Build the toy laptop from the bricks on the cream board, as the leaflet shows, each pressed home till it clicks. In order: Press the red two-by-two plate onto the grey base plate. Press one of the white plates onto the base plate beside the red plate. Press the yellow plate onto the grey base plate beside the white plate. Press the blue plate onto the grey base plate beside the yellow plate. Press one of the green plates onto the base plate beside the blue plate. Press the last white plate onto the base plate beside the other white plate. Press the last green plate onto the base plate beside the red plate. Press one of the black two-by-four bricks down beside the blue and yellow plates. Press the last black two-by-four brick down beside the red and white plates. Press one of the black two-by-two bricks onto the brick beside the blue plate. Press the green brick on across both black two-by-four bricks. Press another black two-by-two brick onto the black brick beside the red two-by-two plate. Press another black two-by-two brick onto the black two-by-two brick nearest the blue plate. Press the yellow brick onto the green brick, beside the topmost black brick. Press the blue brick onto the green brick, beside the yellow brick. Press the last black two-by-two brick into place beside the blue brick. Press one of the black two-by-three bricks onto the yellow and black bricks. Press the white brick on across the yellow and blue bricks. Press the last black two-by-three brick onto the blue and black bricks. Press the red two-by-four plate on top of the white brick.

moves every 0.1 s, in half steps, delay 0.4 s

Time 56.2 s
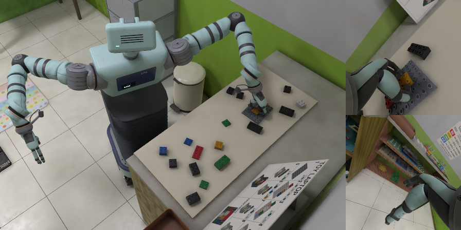C553 R358765402500600500541500409081t513490603i518589604m503590605e328721493 L600760454494600504429493570017t514482591i514442591m505463556e576696541

L501500503
L501500503
L502500501
L502500501
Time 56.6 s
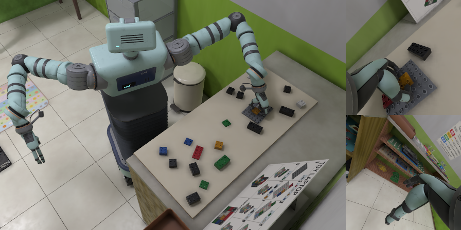C553 R358765402500600500541500409081t513490603i518589604m503590605e328721493 L600760454482598503430485569017t514482591i514442591m505463556e576696540

L499502502
hold
L499504502
hold
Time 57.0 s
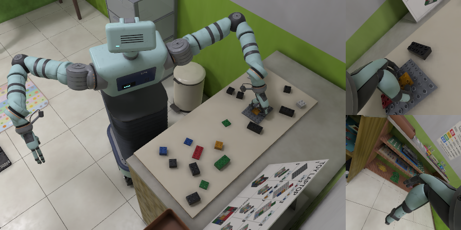C553 R358765402500600500541500409081t513490603i518589604m503590605e328721493 L601761454482598503430485569017t514482591i514442591m505463556e577696540

hold
L499500502i500501500
L499498502t500500501i500501500
Lt500501500i500499500
L498496504t500502500i500498500
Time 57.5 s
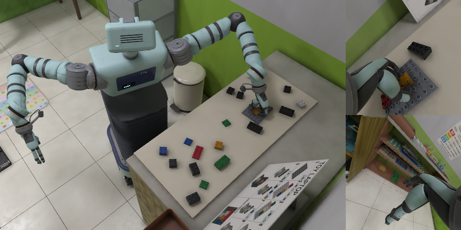C553 R358765402500600500541500409081t513490603i518589604m503590605e328721493 L601761454482598502429485569017t514482591i514442591m505463556e577696540

L498490504498500490500t500503499i500497500
L498486504497500480500t500496499i500499501m500501506
L497484505497502476500t500494500
L498484504497502476500t500495500i500500501
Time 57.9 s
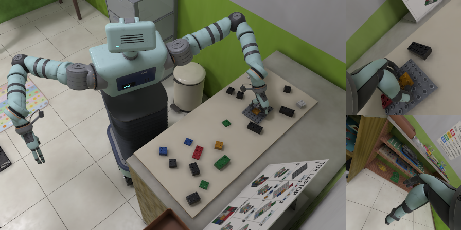C553 R358765402500600500541500409081t513490603i518589604m503590605e328721493 L601761454482598503430485569018t514483591i514442591m505463556e577696540

L497488501t500496500
L497494501500500496500
hold
Lt500498500
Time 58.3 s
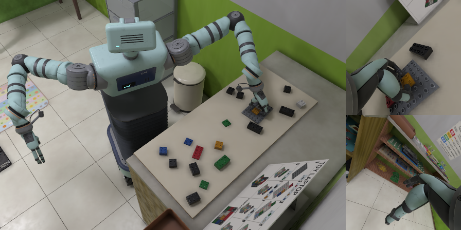C553 R358765402500600500541500409081t513490603i518589604m503590605e328721493 L601759455496600501429496570015t514480591i514440592m505464561e575696542

hold
Lt501498500
hold
Lt500498500
hold
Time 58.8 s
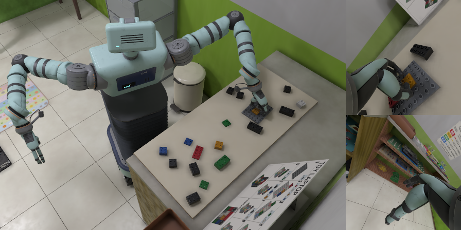C553 R358765402500600500541500409081t513490603i518589604m503590605e328721493 L601758455500600501429500570012t514476591i514440592m505464562e575696543

Lt500498500
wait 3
Lt500501499i500503499
L501500503t500495496i501510496m500500498
L501502503t500499500i500505500m500500501
L499504502i500504501m500500501
L499506502t500501502i500503502
L499508502t500500501i501505501
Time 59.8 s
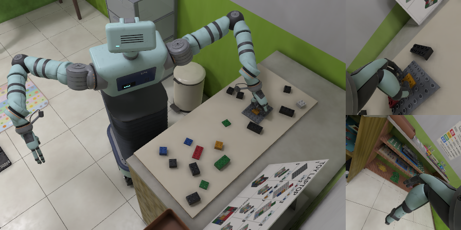C553 R358765402500600500541500409081t513490603i518589604m503590605e328721493 L601758454500600501429500570009t515473591i514441592m505464562e575696543

L499512502t500499500i501505500
L499516502t500498501i501506500
L499520502
L499524502t500498501i501506499
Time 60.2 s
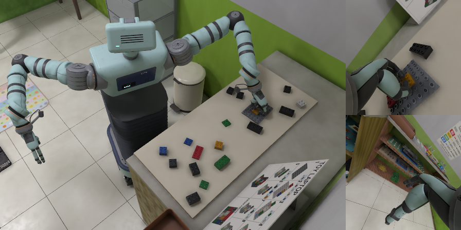C553 R358765402500600500541500409081t513490603i518589604m503590605e328721493 L601759455500600501429500570003t515472590i515447592m505464562e575696542

L499528502i501507499
L499530502
L500526504i500506500
L500506504t499505503e499508506
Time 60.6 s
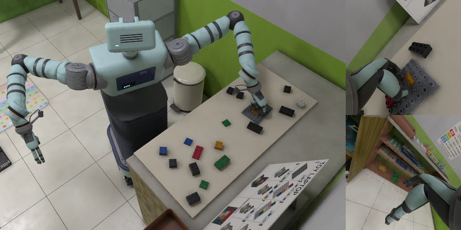C553 R358765402500600500541500409081t513490603i518589604m503590605e328721493 L601761455501600500429500570000t515470589i515450593m505464563e575696542

L500486504t499505503i499494501
L500478504t498512502i498486500
L500478504t499512501i498483499
L498486504t499508500i499491500
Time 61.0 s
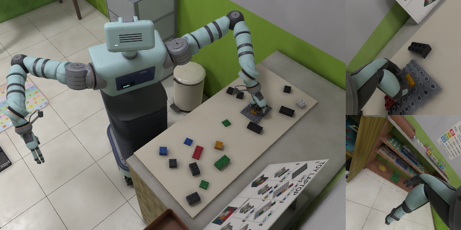C553 R357765402501600500541500409081t513490603i518589604m503590605e328721492 L601761454501600500429501570000t516468588i516454590m505464563e576696541

Lt500503500
hold
hold
hold
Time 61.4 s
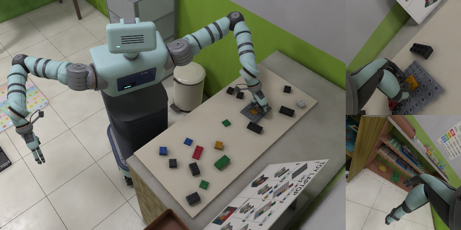C553 R358765402500600500541500409081t513490603i518589604m503590605e328721493 L601759455500600501429499570012t514478591i514443591m505464563e575697543

L489486494500504500500t499503500i499497500
L478476482500512500500t499507500i499493500
L458480464500524500500
L439486448500532500500
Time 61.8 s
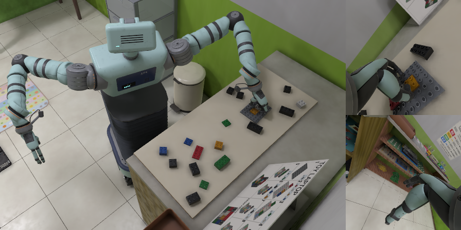C553 R358765402500600500541500409081t513490603i518589604m503590605e328721493 L601758455500600501429499570016t514481591i514440591m505464563e575697543

L425494440499536502500
L420498437499538502500
L414500441500540500500
L412500444498540499500
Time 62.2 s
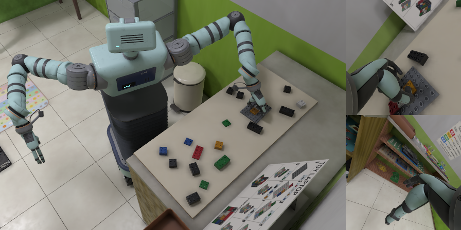C553 R358765402500600500541500409081t513490603i518589604m503590605e328721493 L596755450500600501436500577024t513486591i513435591m505464563e576696541

L410500448499538502500
L409500450499538502500
L407500453499538502500e508488429
L404500459499538502500e503486427
